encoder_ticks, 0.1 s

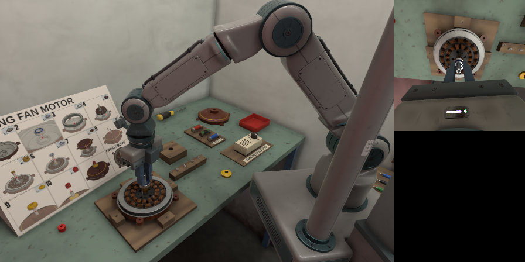R joints -84 38 -3 91 3 52 32, 142 553 108, -1 0 -100, 73 -68 -1, 18. Torso joints 514. Camera -416 515 590, 85 -16 -51, -16 -99 5
1098,2478,2012,3083,2084,2634,2411,18,514

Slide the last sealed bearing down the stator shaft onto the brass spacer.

1098,2483,2013,3083,2084,2629,2411,10,514
